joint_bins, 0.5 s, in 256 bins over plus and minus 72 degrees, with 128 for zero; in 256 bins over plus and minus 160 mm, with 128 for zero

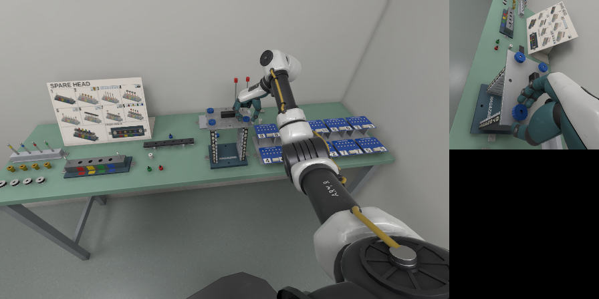R joints 54 31 61 54 -98 -54, 586 -414 244, 0 0 -100, 67 74 0, 33, tips 15 22 124, 24 71 126, 6 70 125, -10 40 66, -21 39 60. Torso joints 413. Base. Head -28 45. Camera 68 -44 713, 62 -33 -71, -47 -88 0

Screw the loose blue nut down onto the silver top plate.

148 124 94 121 121 94 90 128 128 128 128 128 128 128 128 128 128 128 128 128 128 128 128 128 128 128 128 128
